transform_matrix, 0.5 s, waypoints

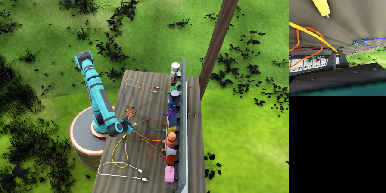R 411 -154 883, 37 66 -65, -87 49 1, 13. Base. Camera 662 -924 2198, -14 62 -77, 97 23 2
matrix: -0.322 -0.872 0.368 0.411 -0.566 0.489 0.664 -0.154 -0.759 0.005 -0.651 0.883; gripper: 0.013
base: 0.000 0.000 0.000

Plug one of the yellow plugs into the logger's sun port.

matrix: -0.612 -0.419 0.670 0.461 -0.285 0.908 0.307 -0.061 -0.737 -0.003 -0.675 0.921; gripper: 0.000
